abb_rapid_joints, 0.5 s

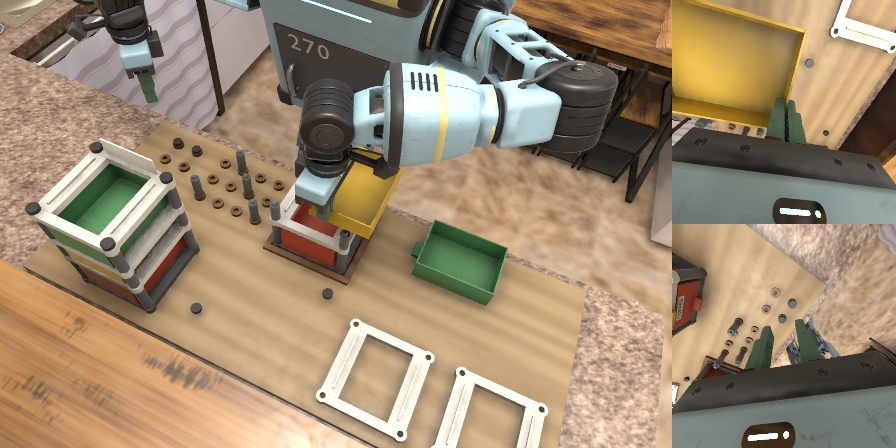R joints 122 66 -95 131 -76 94 -70, 334 -278 198, 0 0 -100, -70 -71 0, 31. L joints 126 36 -105 106 -72 85 -23, 437 156 204, 0 1 -100, 100 1 0, 2. Torso joints 495. Base. Camera 851 343 845, -52 -21 -83, -44 90 5
T_ROB_R: MoveAbsJ [122.3,65.7,-95.2,130.8,-76.0,94.3,-70.4], vmax, fine, tool0;
T_ROB_R: g_MoveTo 30.6;
T_ROB_L: MoveAbsJ [126.4,36.1,-104.6,105.8,-71.9,85.2,-23.0], vmax, fine, tool0;
T_ROB_L: g_MoveTo 2.2;
Set_torso [495.4];
Set_base [0.0,0.0,0.0];

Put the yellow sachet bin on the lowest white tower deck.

T_ROB_R: MoveAbsJ [122.3,65.7,-95.2,130.8,-76.0,94.2,-70.3], vmax, fine, tool0;
T_ROB_L: MoveAbsJ [124.3,27.2,-103.7,101.8,-72.1,83.3,-18.2], vmax, fine, tool0;
T_ROB_L: g_MoveTo 0.0;
Set_base [0.1,0.1,0.0];
